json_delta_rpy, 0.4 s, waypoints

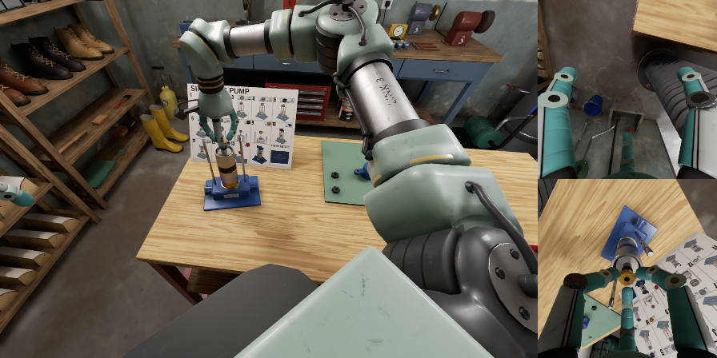R 583 -222 251, 0 0 -100, 89 -45 0, 29, tips 0 -22 146, 20 11 147, -19 11 146. L 438 216 395, 0 0 -100, 0 -100 0, 142, tips 0 82 147, 71 -41 147, -71 -41 147. Base. Head -35 48. Camera 92 -45 641, 55 -38 -74, -57 -82 0

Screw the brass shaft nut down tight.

{"right": {"position": {"x": -0.2, "y": -0.1, "z": -2.5}, "rotation": {"roll": 0.0, "pitch": 0.1, "yaw": 16.4}, "thumb": {"thumb_x": 0.0, "thumb_y": 0.7, "thumb_z": -0.1}, "index": {"index_x": 0.0, "index_y": 0.1, "index_z": 0.1}, "middle": {"middle_x": -0.1, "middle_y": 0.0, "middle_z": 0.0}}, "left": {"position": {"x": 0.1, "y": 0.0, "z": 0.0}, "rotation": {"roll": 0.0, "pitch": -0.1, "yaw": 0.0}}, "base": {"forward": 0.1, "left": 0.1, "turn_left": 0.0}}
